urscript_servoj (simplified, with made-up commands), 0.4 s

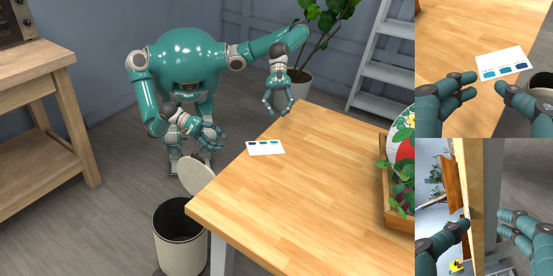R joints 82 5 0 105 -142 74 -19, 663 88 741, 54 80 -26, -15 -21 -97, 34, tips 0 -26 145, 12 25 146, -12 25 146. L joints 29 124 29 111 -90 50 -58, 643 297 842, 75 -12 -65, -28 -95 -14, 22, tips 0 22 144, 12 -16 145, -12 -16 145. Torso joints 138. Camera 1533 -65 1468, -77 9 -63, 11 99 1
right: servoj([1.4372, 0.0920, -0.0003, 1.8405, -2.4790, 1.2832, -0.3371])
right: rq_move(186)
right: set_thumb([0.000, -0.026, 0.145])
right: set_index([0.012, 0.025, 0.146])
right: set_middle([-0.012, 0.025, 0.146])
left: servoj([0.5075, 2.1659, 0.5066, 1.9361, -1.5662, 0.8746, -1.0115])
left: rq_move(211)
left: set_thumb([0.000, 0.022, 0.144])
left: set_index([0.012, -0.016, 0.145])
left: set_middle([-0.012, -0.016, 0.145])
set_torso([0.138])

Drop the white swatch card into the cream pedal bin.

right: servoj([1.4412, 0.0438, -0.0239, 1.8053, -2.5122, 1.1831, -0.3493])
right: set_thumb([0.000, -0.027, 0.146])
left: servoj([0.1381, 2.4285, 0.5851, 1.6551, -1.4992, 0.6702, -0.9490])
left: rq_move(200)
left: set_thumb([0.000, 0.023, 0.146])
left: set_index([0.012, -0.021, 0.147])
left: set_middle([-0.012, -0.021, 0.147])
